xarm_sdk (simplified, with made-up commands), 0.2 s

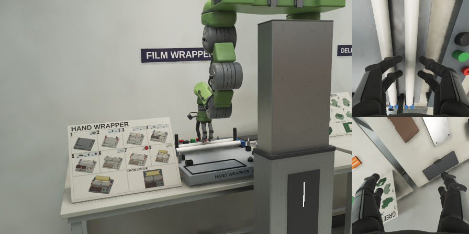R 497 -491 313, 0 0 -100, 56 83 0, 126, tips 18 -74 147, 18 74 147, -18 74 147, -18 -74 147. L 409 134 105, 0 -1 -100, 100 0 0, 35, tips 18 26 147, 18 -25 147, -18 -25 146, -18 25 146. Base. Camera -988 717 462, 94 -29 -15, -30 -95 -4
right.set_servo_cartesian([497.4, -491.3, 313.5, -179.9, -0.2, 145.7])
right.set_gripper_position(850)
right.move_thumb(18.4, -73.8, 146.7)
right.move_index(18.4, 73.7, 146.7)
right.move_middle(-18.4, 73.7, 146.7)
right.move_ring(-18.4, -73.7, 146.7)
left.set_servo_cartesian([408.8, 133.7, 104.7, -179.9, 0.3, 89.9])
left.set_gripper_position(235)
left.move_thumb(18.2, 25.6, 146.7)
left.move_index(18.4, -25.2, 146.8)
left.move_middle(-18.4, -25.0, 146.3)
left.move_ring(-18.4, 25.0, 146.1)
base.move(0.0, 0.0, 0.0)

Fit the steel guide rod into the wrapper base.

left.set_servo_cartesian([408.6, 133.0, 107.9, -179.8, 0.2, 89.8])
left.set_gripper_position(236)
left.move_thumb(18.2, 25.7, 146.7)
left.move_index(18.4, -25.7, 146.7)
left.move_middle(-18.4, -25.1, 146.3)
left.move_ring(-18.4, 24.9, 146.0)
base.move(0.1, -0.2, 0.0)
